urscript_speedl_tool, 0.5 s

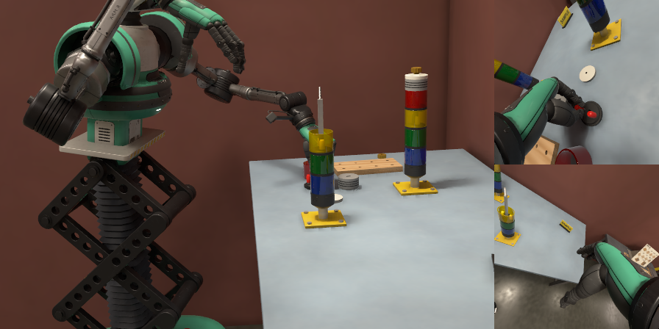R -80 154 1267, 0 100 0, 97 0 -22, 96, tips 15 -12 123, 21 106 124, 4 106 125, -13 107 122, -28 104 102. L 173 535 1792, 4 100 0, -61 2 79, 3, tips 15 -36 124, 24 -51 126, 7 -58 125, -10 -42 56, -22 -42 51. Base. Camera 580, -1 27 96, 100 6 0

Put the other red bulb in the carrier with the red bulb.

speedl(in_tool([0.000, 0.000, 0.000, 0.00, 0.00, 0.00]), a=5) # right
rq_move(0) # right
set_thumb([0.000, 0.000, 0.000]) # right
set_index([0.000, 0.000, 0.000]) # right
set_middle([0.000, 0.000, 0.000]) # right
set_ring([0.000, 0.000, 0.000]) # right
set_little([0.000, 0.000, 0.000]) # right
speedl(in_tool([0.001, 0.000, 0.006, 0.00, 0.00, 0.00]), a=5) # left
rq_move(255) # left
set_thumb([0.000, 0.002, 0.002]) # left
set_index([0.000, 0.000, 0.000]) # left
set_middle([-0.001, 0.003, -0.002]) # left
set_ring([-0.002, -0.002, -0.002]) # left
set_little([0.000, 0.000, 0.000]) # left
set_base([0.000, 0.000, 0.000])
